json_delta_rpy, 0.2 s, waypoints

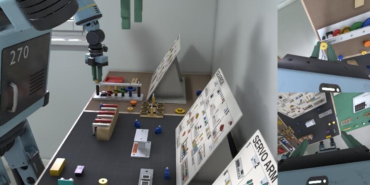R 430 -43 479, 0 0 -100, 0 -100 0, 110. L 84 580 97, 0 0 -100, 91 -40 -1, 23. Base. Camera 650 -871 600, -22 91 -35, 97 24 0

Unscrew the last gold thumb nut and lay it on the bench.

{"right": {"position": {"x": -0.5, "y": 0.2, "z": -0.2}}, "left": {"position": {"x": -0.6, "y": -0.8, "z": -1.1}, "rotation": {"roll": 0.0, "pitch": 0.0, "yaw": 27.0}, "grip": 0.11}}
